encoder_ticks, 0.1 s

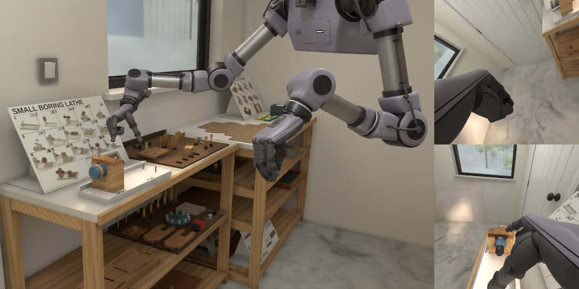R joints 34 18 57 66 -75 -35, 599 -267 161, -17 52 -84, 88 47 12, 71, tips 15 -12 123, 26 105 125, 5 43 74, -11 40 66, -27 37 59. L joints -20 10 135 0 -80 0, 345 322 213, -3 16 -99, -100 5 4, 0, tips 15 -41 124, 21 -51 125, 5 -50 125, -11 -51 122, -29 -52 109. Torso joints 787. Base. Camera 743 1069 493, -33 -91 -25, -94 33 4
2433,2250,2691,2796,1192,1652,71,15,-12,123,26,105,125,5,43,74,-11,40,66,-27,37,59,1820,2163,3586,2049,1137,2049,0,15,-41,124,21,-51,125,5,-50,125,-11,-51,122,-29,-52,109,787,0,0,2048

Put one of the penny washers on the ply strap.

2422,2255,2706,2794,1193,1657,70,15,-9,124,26,105,125,5,43,74,-12,40,66,-27,37,59,1819,2163,3586,2049,1138,2049,0,15,-44,122,21,-49,125,5,-49,125,-11,-51,122,-29,-52,109,787,0,0,2048
